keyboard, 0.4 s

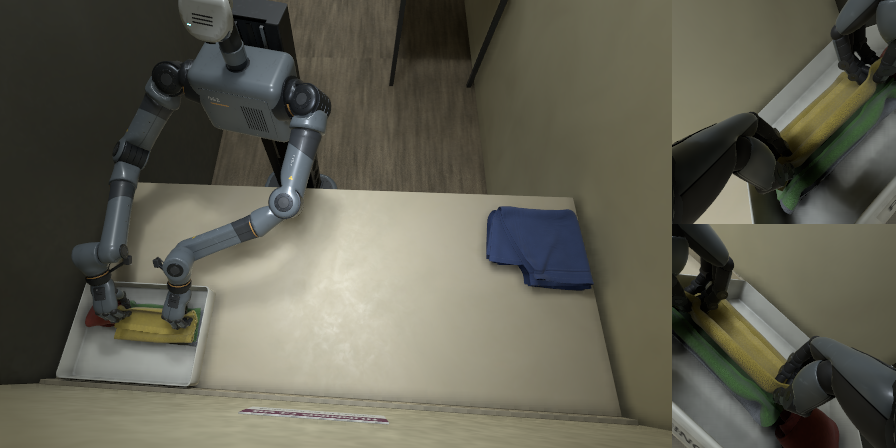R -716 1125 182, 2 99 -12, 8 -12 -99, 4, tips 18 38 123, 24 58 124, 6 58 124, -13 54 121. L -530 1128 165, -2 99 -11, 27 11 96, 4, tips 18 -38 122, 25 -59 124, 6 -60 124, -13 -55 121. Base. Camera 1196, -3 92 39, 100 4 0

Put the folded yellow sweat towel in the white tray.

R> f1 w1 k1 x4 L> k1 x4
